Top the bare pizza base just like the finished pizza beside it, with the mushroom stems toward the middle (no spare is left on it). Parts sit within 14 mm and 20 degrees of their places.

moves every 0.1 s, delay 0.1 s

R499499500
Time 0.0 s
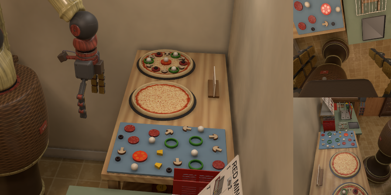C534 R452690523499600500478500403132e381557566

B503500500
B511500500
B520500500
B527500500
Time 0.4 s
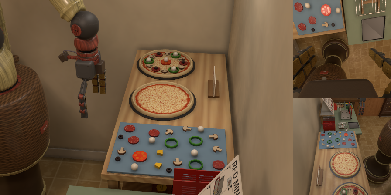C534 R454690522499600500478500403132e383557565

B531500500
B530500500
R497497501 B524500500
B515500501
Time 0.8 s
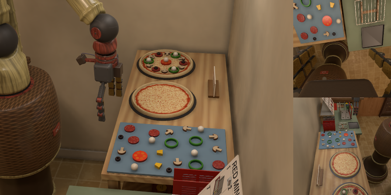C534 R468691519499600500478500402132e395557563

hold
hold
hold
hold
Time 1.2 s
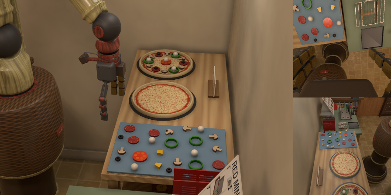C534 R469690519499600500478500402132e398557563

hold
R507506504500500500460
R511512510500500499460
R518520516500498499460
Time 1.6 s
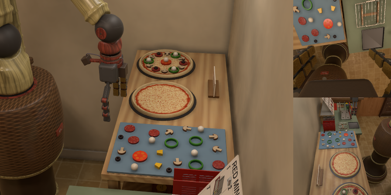C534 R471692520499600500478500402132e400557562

R524526520500495499500
R527532522500493500460
R527536521500492499460
R523540518500491499460
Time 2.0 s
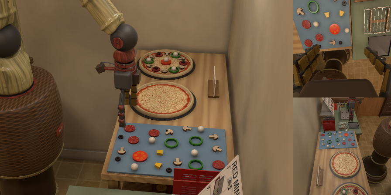C534 R482704528499600500485500401110e410562560

R518543514500491499460
R512546510500491499500
R509548508500491499500
R505549505500491499500
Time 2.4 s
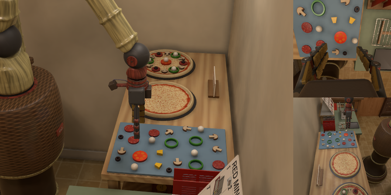C534 R489721534499600500496500400078e425572558

R503546503500491499500
R501538501500492499500
R500527500500493499500
R498514500
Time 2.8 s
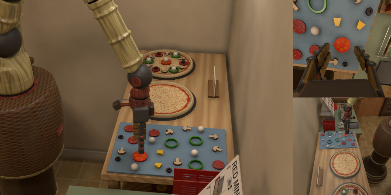C534 R491742535499600500510500400065e437583555

hold
R499498499500500499500
hold
hold
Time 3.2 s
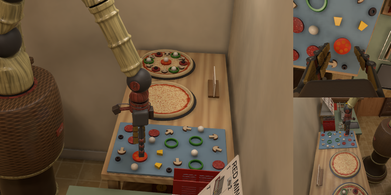C534 R491744535499600500512500401065e439585555

R499499500
hold
R498498500
R498497500
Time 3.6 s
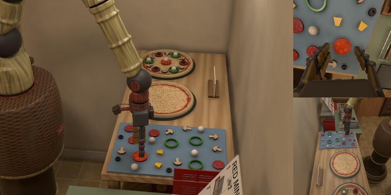C534 R491744535499600500512500401065e439586554

R498497500
hold
hold
R499506500
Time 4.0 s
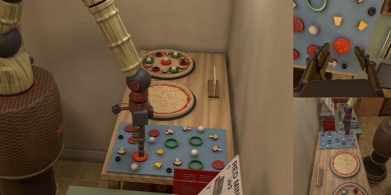C534 R491744535500600500512500401065e438585555

R498513499
R498517500
R498515500
R499511500
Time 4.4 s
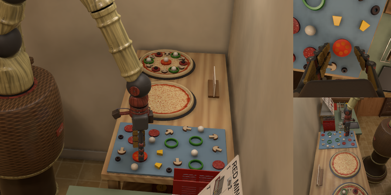C534 R490750535499600500512500401065e441589554

R499507499
R499503500
hold
hold
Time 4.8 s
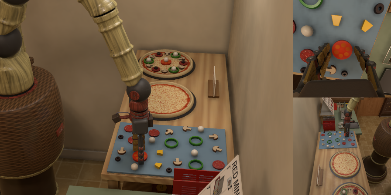C534 R490753535499600500512500401065e443591553

hold
R499498500500500500489
hold
hold
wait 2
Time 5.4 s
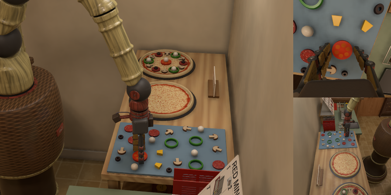C534 R490753535499600500512500401059e443591553

hold
R499494500
R499484500
R501474506
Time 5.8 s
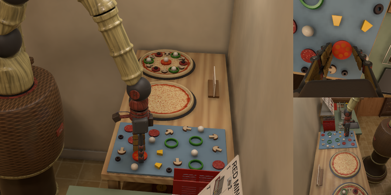C534 R491751535499600500512500401054e442591553

R503468518
R506472533
R510481545
R512491551
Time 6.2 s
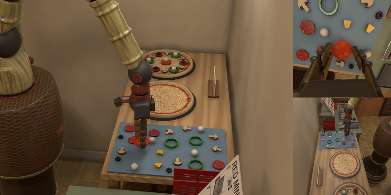C534 R492741542500600500512500401054e438583559

R513497553
R512499553
R511499552
R511498552
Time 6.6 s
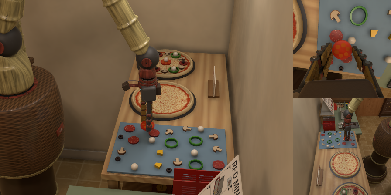C534 R498739564499600499512499401054e440582572

R512498552
R512499553
R512500552
R512499552
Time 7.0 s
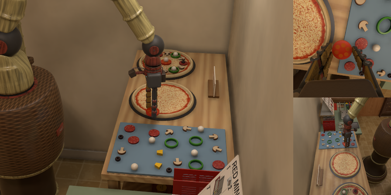C534 R504739589499600498512499401054e442584584

R512498552
R511499552
R512499552502500499500
R511502551
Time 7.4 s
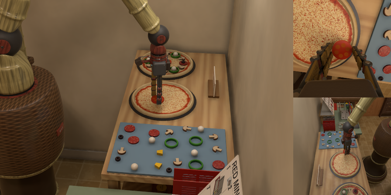C534 R509739611499600499512499401054e444587596

R511505549
R509510541
R506515527
R502514513
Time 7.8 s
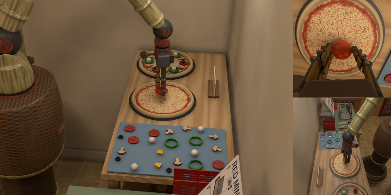C534 R513742629500600499512499401054e447593607

R500506503
R499499499
hold
hold
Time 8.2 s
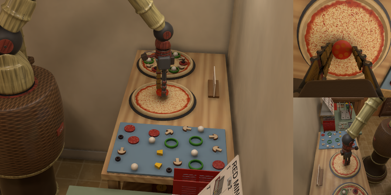C534 R514746633500600500512500401054e449596609

hold
hold
R500498498
hold
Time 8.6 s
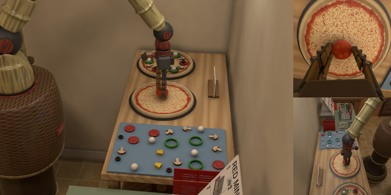C534 R514746633500600500512500401054e449596609

R499498499
hold
hold
R499498496
R499499493
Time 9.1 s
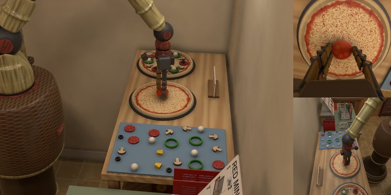C534 R514746633500600500512500401054e449596609

R499507494
R499514497
R499515499
R500509500
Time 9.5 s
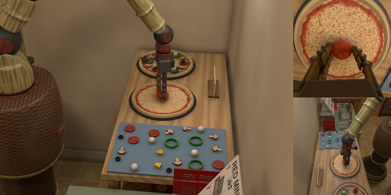C534 R515748631500600500512500401054e451599608

R499502500
hold
hold
hold
